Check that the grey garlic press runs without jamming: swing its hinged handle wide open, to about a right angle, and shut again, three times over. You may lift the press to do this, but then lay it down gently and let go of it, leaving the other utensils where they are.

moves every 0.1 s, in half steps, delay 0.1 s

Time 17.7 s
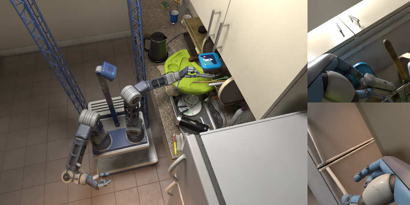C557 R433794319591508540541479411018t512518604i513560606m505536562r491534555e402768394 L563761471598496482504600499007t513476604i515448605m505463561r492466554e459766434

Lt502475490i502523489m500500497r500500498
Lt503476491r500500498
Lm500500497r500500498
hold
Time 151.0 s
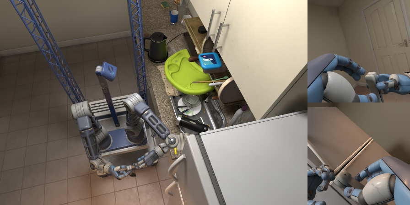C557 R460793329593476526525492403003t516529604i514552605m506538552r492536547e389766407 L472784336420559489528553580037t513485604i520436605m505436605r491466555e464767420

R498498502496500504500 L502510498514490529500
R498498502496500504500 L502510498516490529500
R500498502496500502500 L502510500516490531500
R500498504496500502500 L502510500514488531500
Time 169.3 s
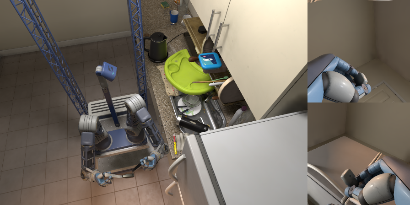C557 R433795322575440530525484405001t515530604i513552606m504536591r491536593e402770387 L479779335425436486473511596000t513468602i515455603m507470570r490471576e466767418

R470506492503502488500m500492493r501497497 L526494508
R480506495m500490490r501494495 L518496505
R496502500m500490489r501493494 L506498502
R504500502502504500500m500492490r500496497 L498502500
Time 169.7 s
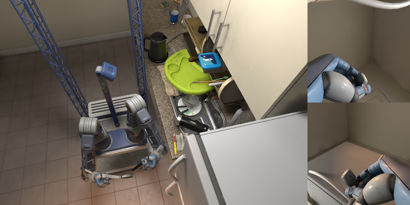C557 R431795322569434529524483404000t514531604i513552606m504531586r491534591e402771385 L480779335430430488473510596000t513468602i514454603m504469572r493469578e467767418

R504500502m500496496r500501501 L496502500
Rm500502503r500505505 L498498502
R502500502 L498496502498500502500
Rm500509509r499506506
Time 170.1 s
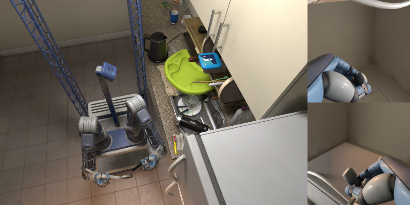C557 R432795322570434528523484404000t516532603i513550605m504525580r492530587e401771386 L480779335430430487472510595000t513468602i515454603m504469572r494469578e467767418

R504498502m500511512r499510508 L496498502
R516494507500500504500r498513510 L484502499500500500500
R531490512499500508500m500512512r496513510 L470506494500500494500
R543486515497498512500r496514509 L458508493503502490500
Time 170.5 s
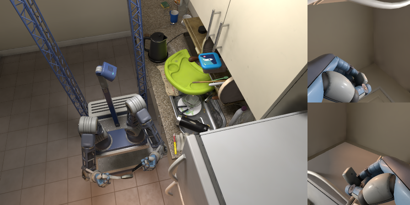C557 R432795321572436527522484404000t517533603i514550605m502527582r492531588e401770386 L480780335429431486470511595000t514468602i515455603m504469572r493468578e467767418

R553484518497498516500 L450510493503504486500
R557484520497498518500 L450508493503504482500m501500506r499502503
R555486522495498520500 L454506493505504482500m502501505r499504502
R555484522495498520500m499504505r499503505 L454506493505504480500m503500506r499505501
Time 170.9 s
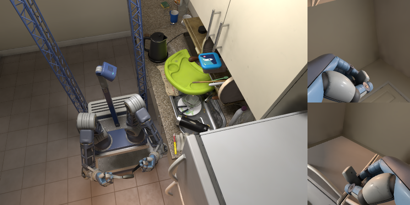C557 R437795322581447527522485404000t518533603i514550605m505527582r492531587e398769392 L476782333420442482469512594000t518468602i515456602m504470571r493468578e465767418

R555484520495498522500m499507509r499505506 L454508493505504480500m502498508r498503502
R555484522495498522500m499509511r499507507 L456510493505502480500m500495511r498498507
R555482522495498522500m499511512r500512510 L456510493505502478500m498493512r498491512
R557482522495500522500r500513510 L454510493506502476500
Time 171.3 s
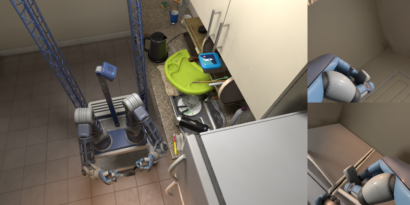C557 R445794324590465527523485404000t519534602i513550605m506526580r491528585e394767400 L472784332412459478471513595000t520469602i515459600m508473569r492476574e462766420

R557482522495500522500r499513510 L454510493505500478500
R555484522495500522500m498511512r499513510 L454510493505500478500m497497509r502492510
R555486522495500520500 L454508493505502480500m497494512r501490512
R553486522495498516500 L456506493503502482500m497493512
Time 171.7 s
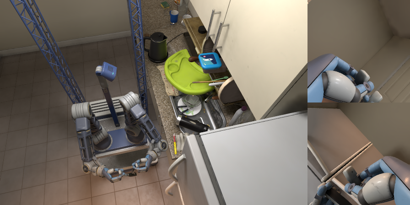C557 R452793326595485527524485404000t519534603i513550605m506527580r492530585e388766407 L467787331406478475471514595000t520468602i515459601m507472569r491475575e457766422

R551488519497498514500 L456504495503502484500
R547490517497500512500 L458504497503502486500
R543492517497500510500 L460502497501502490500e472500502
R535492514500498506500 L464502498500502496500
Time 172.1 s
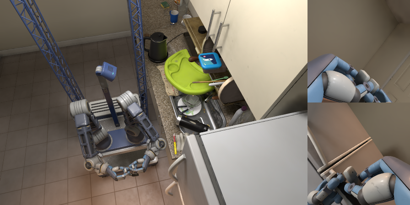C557 R459793328597500526525485404000t519534603i513550605m507528581r492530585e386766411 L463788329404494472472514595000t519468602i515458601m503472569r489475575e453766424

hold
R511496509502498494500 L482500503498506506500
R498496506 L493498508497506508500
R498496502 L498498506
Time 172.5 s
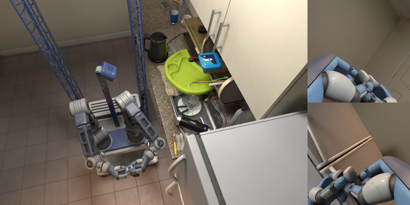C557 R460793329597504526526485405000t519533603i513550605m507528581r492531586e385766412 L462789329404499473473514595000t518468602i515458601m503472569r489475575e451766424

L498498504497500508500
hold
R500496502
R500496502502500494500t499524488i505473486m498503495r500498494
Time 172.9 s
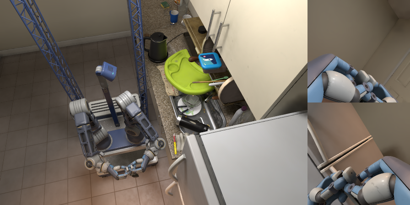C557 R460793329596504526527485405000t519533603i513550605m507528581r492531586e385766412 L462789330404497474473514595000t518468602i515457601m503472570r489475576e451766424

R500498502505500490500t495512496i502486495m498508480r500501472
R500498502509500489500t497522491i504477490m498506480r500503471
R500500502511500487500t500527487i505476488r500504480 Lm502497509r502491510
R500502502509500487500r500502494 Lm502495510r501491509
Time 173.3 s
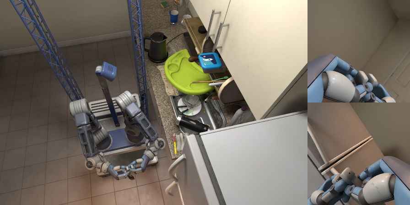C557 R460792329596499526526487404000t516533604i513548605m505534564r492531561e385766411 L461789330404496474473514595000t517468602i515458601m503471571r490471582e451766424

R500502502509500487500m500500497r500500497 Lm502494511r501490509
R500500502509498489500t501525487i505475487r500500497 Lm500492512r500489509
R502500502509498491500 Lr498489509
R502500502507500490500i505476487m500500497r500500498 Lm498492512
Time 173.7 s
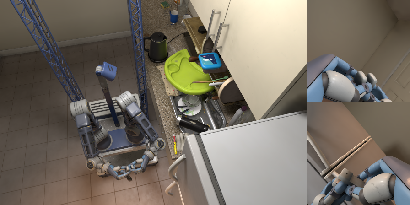C557 R460792329596489527526491404000t515533604i513548605m505535559r492534554e387766410 L462789330404496474473514595000t516468602i515458601m507471572r491469584e452766423

hold
Rt503526487i505477488m500500497r500500498
hold
hold
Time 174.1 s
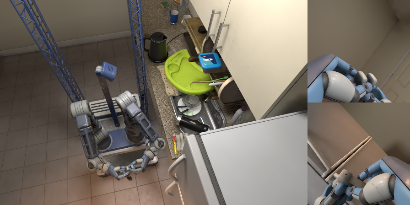C557 R460792329595485526525492404000t514532604i514547605m505535555r491535552e387766409 L462789330404496474473514595000t516468602i515458601m506471573r492468585e451766423

R500500504m500501499r500500498 Lt500482492i503517491m499499504r500500501
Lt500501500i500501500m500499500r500499500
Lt500502500i500498501r500499500
Rm500501499r500501498 Lt500503500i500496501
Lt498510500i499488502m500498499r500501493
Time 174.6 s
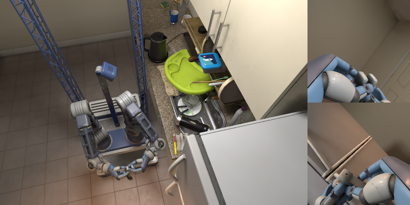C557 R460792329595485526526492404000t514532604i514548605m505536554r491535550e387766409 L462789330404496474473514595000t517471603i515456601m506471571r493469584e452766423

L498496502t497513501i498483503m499497496r500500481
Rm500501499r500500498 Lt497511501i498480503m499495494r499497475
Lt497505501i498485502m499495494r499498483
Li499497501r499498491
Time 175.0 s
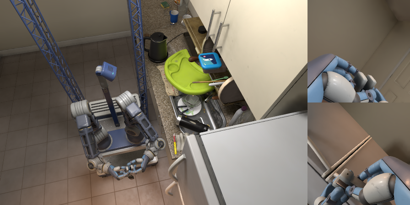C557 R460793329595485526525493404000t514532604i513548605m505537553r491536548e387766409 L462788330404495474473514595015t514482604i513440605m505468567r493469566e452766423

Li500503500m500498497
Li500505500m500499499r500499497
Lm500499499
hold
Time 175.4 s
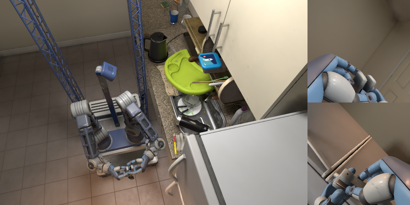C557 R460793329595485526525493404000t514532604i513548605m505537553r491536547e387766409 L461788330404495474473514595020t513483604i513437605m505464563r492466557e452766423

Rt503527486
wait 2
L523500510
L545500515498500498500
L553498518497502492500
